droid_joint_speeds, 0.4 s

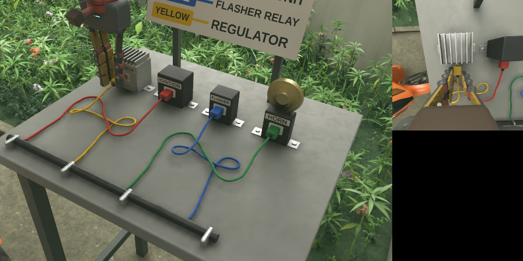R joints -16 34 29 77 0 40 8, 654 181 54, 0 -1 -100, 16 -99 1, 18. Torso joints 262. Camera 163 -429 509, 63 47 -62, 62 -78 4

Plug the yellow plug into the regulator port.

[0.01, 0.08, -0.04, -0.10, 0.00, 0.06, -0.01, 1.00, 0.000]
